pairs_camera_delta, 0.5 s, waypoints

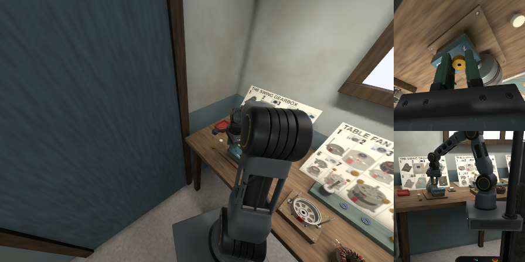R 188 73 704, 1 73 68, -18 -67 72, 20. Base. Camera 650, 0 -74 -68

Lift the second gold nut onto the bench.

position x=-101 y=+15 z=+65 rotation rx=+0.4 ry=+32.2 rz=+29.9 grip=-20 | base forward=+0 left=+0 turn_left=+0.0
